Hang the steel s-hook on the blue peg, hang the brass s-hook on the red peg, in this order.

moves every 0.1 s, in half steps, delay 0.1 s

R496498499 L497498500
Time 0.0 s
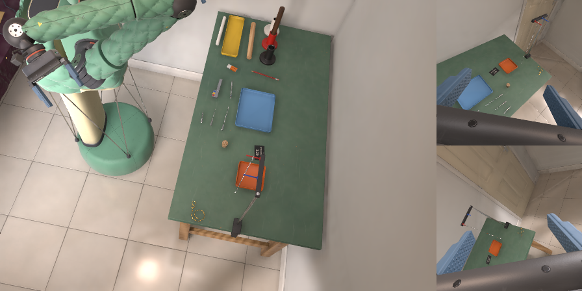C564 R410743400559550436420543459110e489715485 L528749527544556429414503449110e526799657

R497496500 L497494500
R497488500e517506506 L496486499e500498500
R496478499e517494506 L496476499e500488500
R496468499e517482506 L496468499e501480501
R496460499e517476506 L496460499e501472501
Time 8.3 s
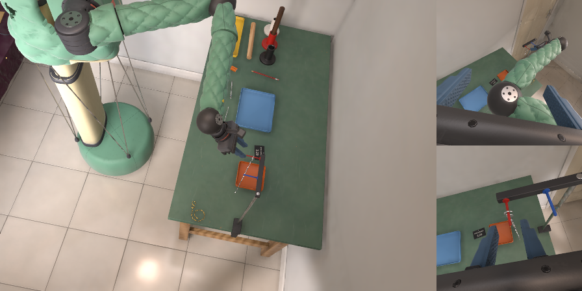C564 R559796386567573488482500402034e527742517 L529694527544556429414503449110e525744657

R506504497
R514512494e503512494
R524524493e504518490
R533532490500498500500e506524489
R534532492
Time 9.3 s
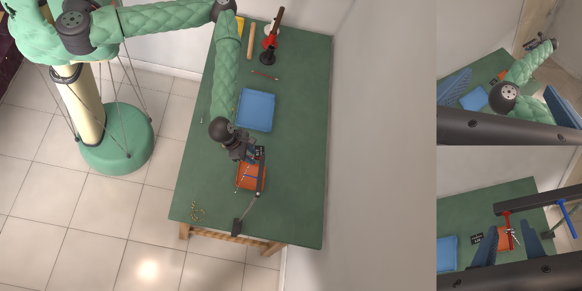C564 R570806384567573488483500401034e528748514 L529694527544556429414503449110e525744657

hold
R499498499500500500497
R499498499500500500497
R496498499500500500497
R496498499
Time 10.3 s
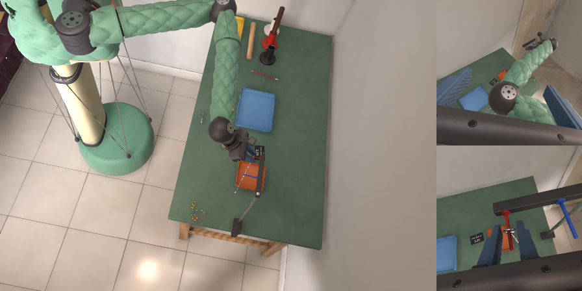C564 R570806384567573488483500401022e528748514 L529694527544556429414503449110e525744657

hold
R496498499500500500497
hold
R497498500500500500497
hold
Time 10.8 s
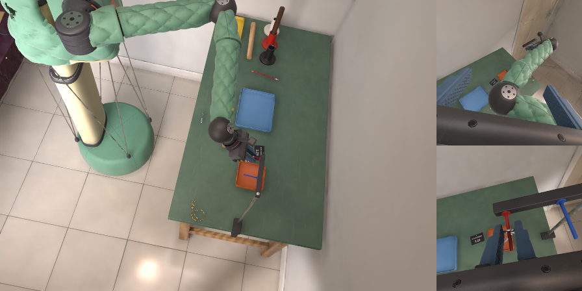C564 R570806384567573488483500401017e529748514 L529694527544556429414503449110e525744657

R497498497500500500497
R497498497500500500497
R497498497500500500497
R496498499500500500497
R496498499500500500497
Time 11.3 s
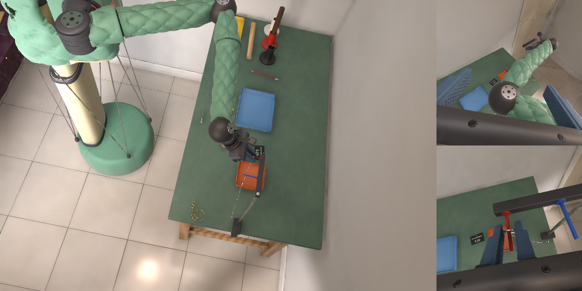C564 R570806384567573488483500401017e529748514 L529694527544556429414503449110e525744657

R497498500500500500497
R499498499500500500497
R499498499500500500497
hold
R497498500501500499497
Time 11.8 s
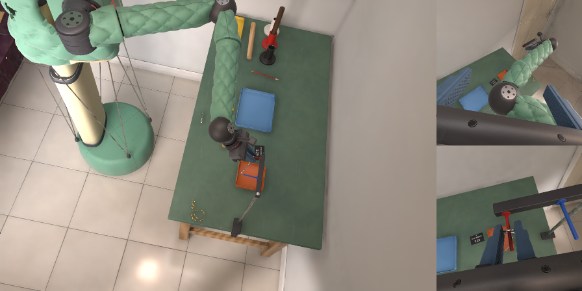C564 R570806384567573488483500401017e528748514 L529694527544556429414503449110e525744657

R497498500501500499497
R499498499500500500497
hold
hold
hold
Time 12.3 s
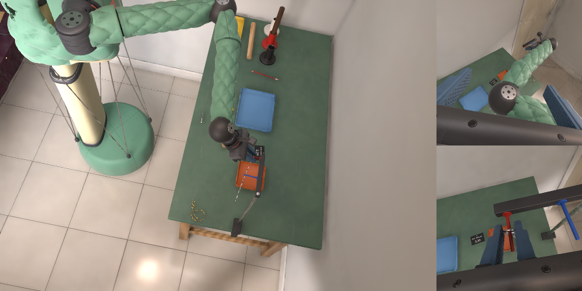C564 R571806384567573488483500401017e528748514 L528694527544556429414503449110e525744657

R496498499
hold
hold
hold
R496496499
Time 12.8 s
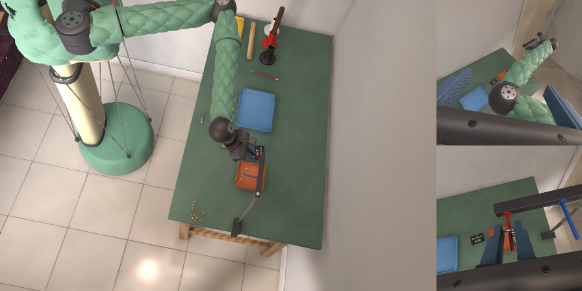C564 R571806384567573488483500401017e528748514 L529694527544556429414503449110e525744657

hold
R492494500
R486492500
R479490501
R475492503
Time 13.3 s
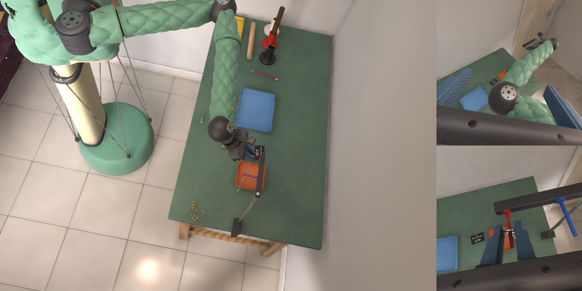C564 R569805384567573488483500401017e528748515 L529694527544556429414503449110e525744657

R469494503
R466494503e500502500
R466496500e500496500
R469496494501500501500e503504492
R473496481e506508480
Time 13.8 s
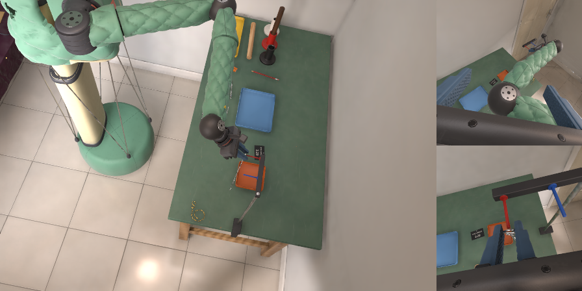C564 R562804385567573488483500401017e528746515 L528694527544556429414503449110e525744657

R478496466e509506469
R481500455e510506456
R486498449
R491498448
R493498450
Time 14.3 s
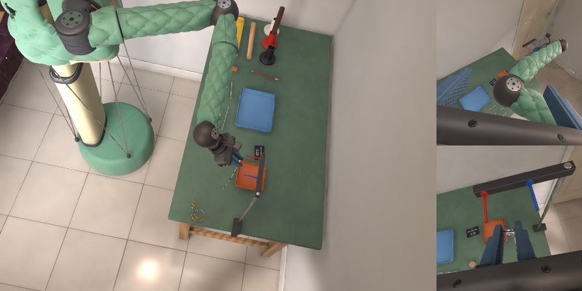C564 R557804376566574489483500401017e530746506 L529694527544556429414503449110e525744657

R495498460
R497496469
R502496482
R502496490
hold
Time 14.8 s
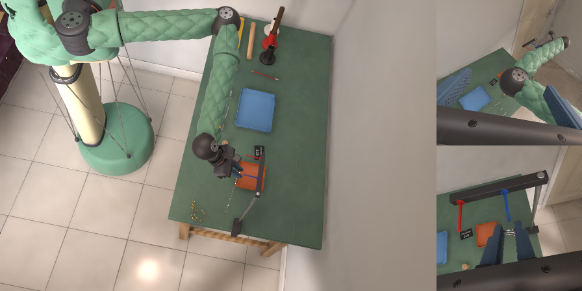C564 R557804366566574489483500401017e532747496 L529694527544556429414503449110e525744657

hold
R497498500
hold
hold
hold
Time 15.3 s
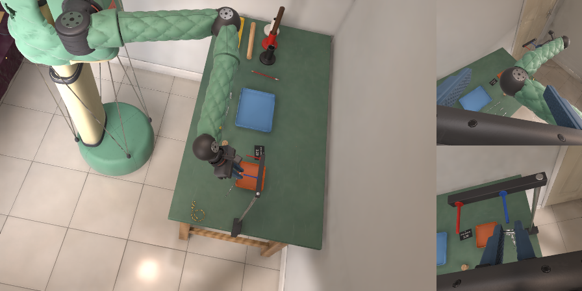C564 R557804366567574489483500401017e532747495 L529694527544556429414503449110e525744657

R496496501
hold
hold
hold
hold
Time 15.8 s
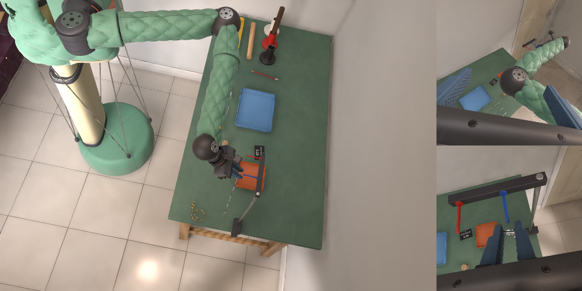C564 R557804366567574489483500401017e532747496 L529694527544556429414503449110e525744657

hold
hold
hold
hold
hold
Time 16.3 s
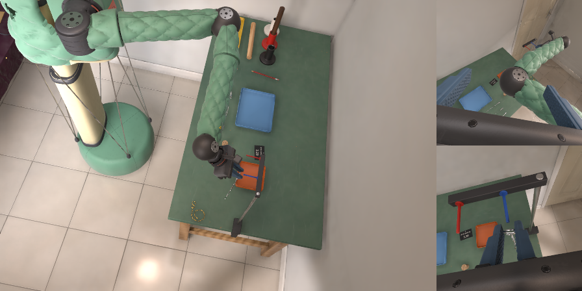C564 R557804366567574489483500401017e532747496 L529694527544556429414503449110e525744657

hold
hold
hold
hold
hold
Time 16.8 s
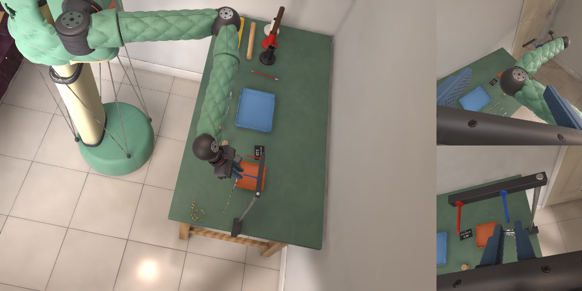C564 R557804366567574489483500401017e532747496 L529694527544556429414503449110e525744657

hold
hold
hold
hold
hold
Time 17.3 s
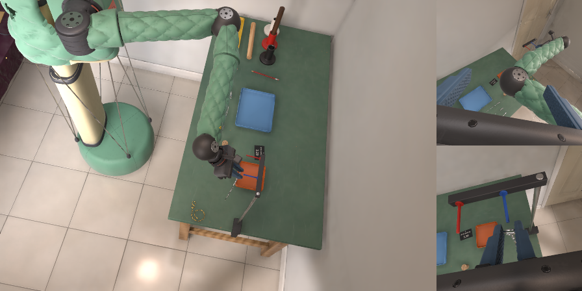C564 R557804366567574489483500401017e532747496 L529694527544556429414503449110e525744657

hold
hold
hold
hold
hold
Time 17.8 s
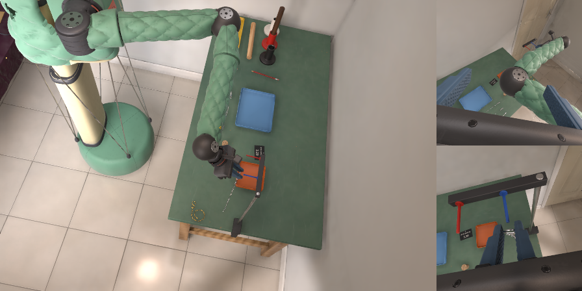C564 R557804366567574489483500401017e532747496 L529694527544556429414503449110e525744657

hold
hold
hold
hold
hold
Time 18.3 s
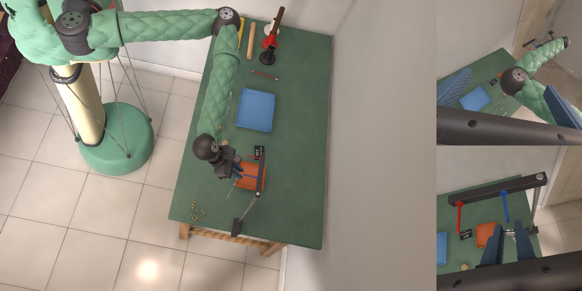C564 R557804366567574489483500401017e532747496 L529694527544556429414503449110e525744657

hold
hold
hold
hold
hold
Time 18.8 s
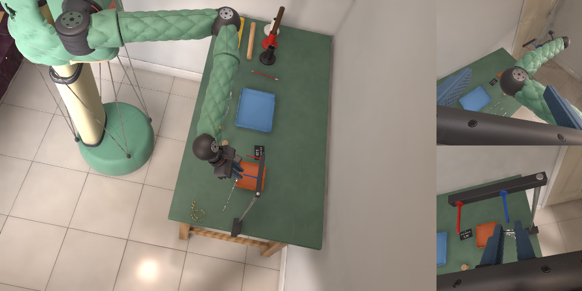C564 R557804366567574489483500401017e532747496 L529694527544556429414503449110e525744657

hold
hold
hold
hold
hold
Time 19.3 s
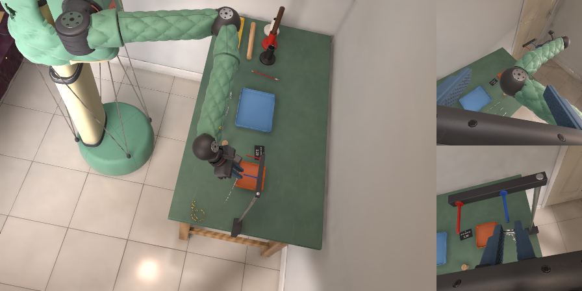C564 R557804366567574489483500401017e532747496 L529694527544556429414503449110e525744657

hold
hold
hold
hold
hold
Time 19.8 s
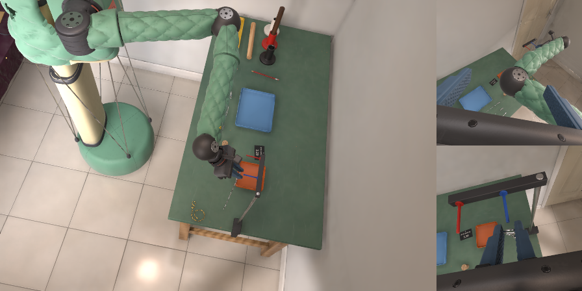C564 R557804366567574489483500401017e532747496 L529694527544556429414503449110e525744657

hold
hold
hold
hold
hold
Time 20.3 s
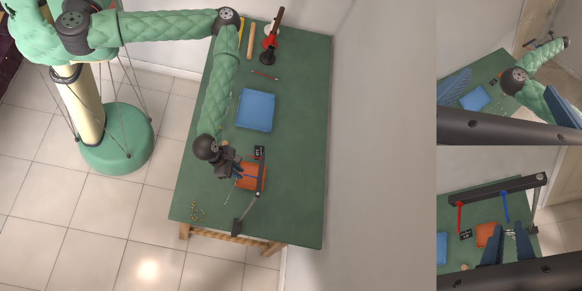C564 R557804366567574489483500401017e532747496 L529694527544556429414503449110e525744657

hold
hold
hold
R500498500
R503498500
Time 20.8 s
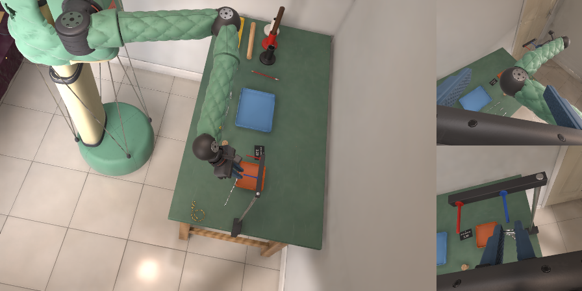C564 R557804366567574489483500401017e532747496 L529694527544556429414503449110e525744657

R510498499
R517498497
R520498497e501508501
R521500496e501506499
R523500495e501510499
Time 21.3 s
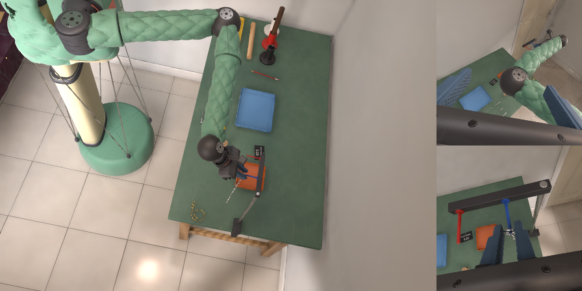C564 R562804365566574489483500401017e532747496 L529693527544556429414503449110e525744657

R521500496e501514499
R518500496e501512499
R511502497e501512499
R504502499e500510497
R500500500499500499518
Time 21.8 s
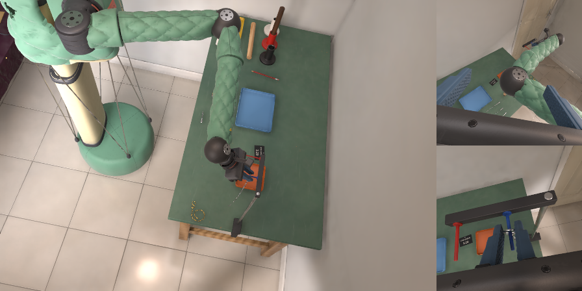C564 R567805364566574489483500401017e532748495 L529694527544556429414503449110e525743657

hold
R497496500500500500500
R497498500
hold
hold
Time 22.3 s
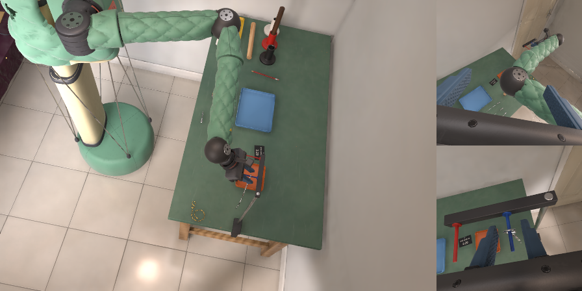C564 R567806364567574488483500402035e532748495 L528694527544556429414503449110e525744657

hold
hold
hold
hold
hold
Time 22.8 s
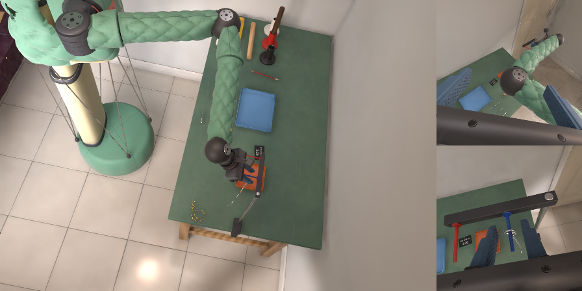C564 R567806364567574488483500401035e532748495 L529694527544556429414503449110e525744657

R490494501
R483492503
R472488505
R459484507
R443484508
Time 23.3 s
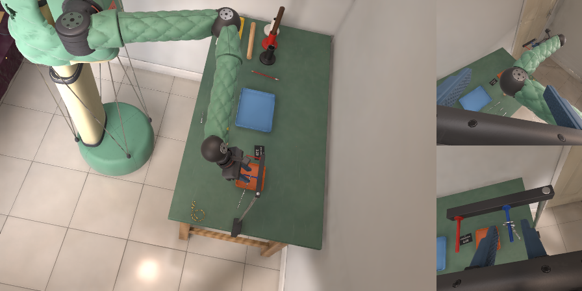C564 R563804365567574488483500401035e532747495 L529694527544556429414503449110e525744657

R431488512
R429506514500504500500e500506508
R433528515501508501500e500514511
R443552516501512501500
R453572515501518501500
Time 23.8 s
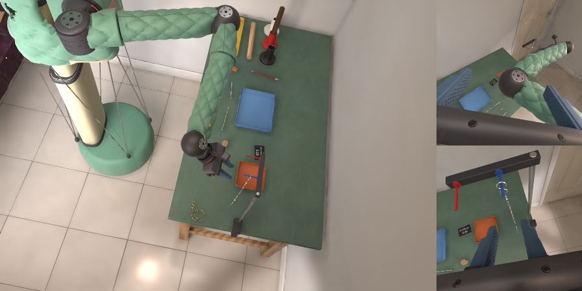C564 R546807368566574486479500402035e532747497 L528694527544556429414503449110e525744657

R463584514500524500500
R469590514500528500500e495556541 Le503516500
R470594512500532503500e493552544 Le503516500
R472592511500534503500e491552548
R470590510501536501500e490554544
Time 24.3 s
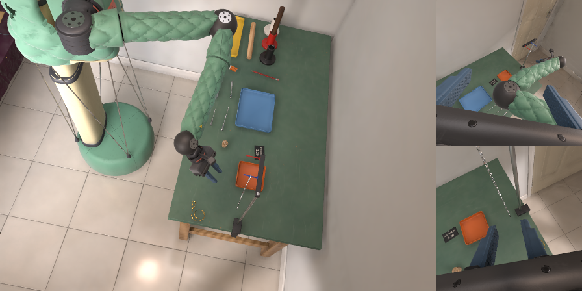C564 R537831372560574470455500411035e531760506 L529694527544556429414503449110e526744657

R473586510500536500500e488548542
R474582508500536500500e488540537
R476580507501536501500e490532535
R477578505501536501500e490530527
R480576505500534503500e491524523
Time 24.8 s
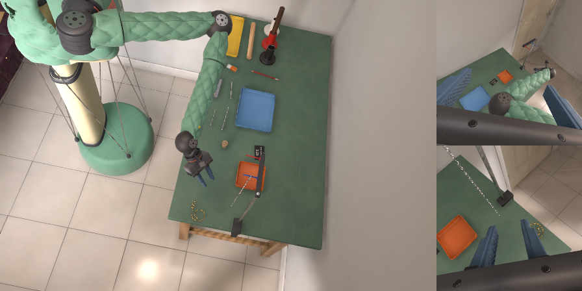C564 R531854374546575453428501431035e528771515 L529694527544556429414503449110e526744657

R480576505500536503500e493520515
R482572504500536500500e500498500
R480572503500536500500e504490487
R483570503501536501500e506490483
R483568503501534501500e507492479
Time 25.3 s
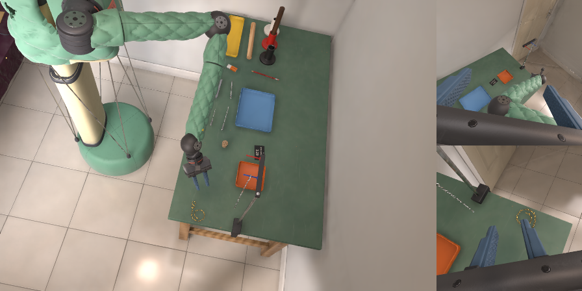C564 R526875376527575440409500458035e527774518 L529694528544556429414503449110e526744657

R484568504500536500500e509492469
R484570504501536499500e510494462
R486566503503534500500e510498459
R486564503501534501500e510500453
R487562501501534501500e513492439
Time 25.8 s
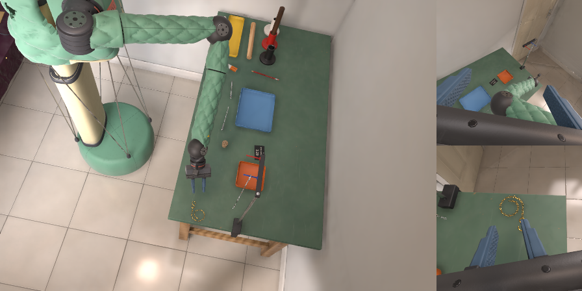C564 R523894377507576435400500490035e529774512 L529694527544556429414503449110e526744657

R489554500503530500500e515484429
R492542500501524499500
R493530501500518500500
R496516501501510501500
R496506501
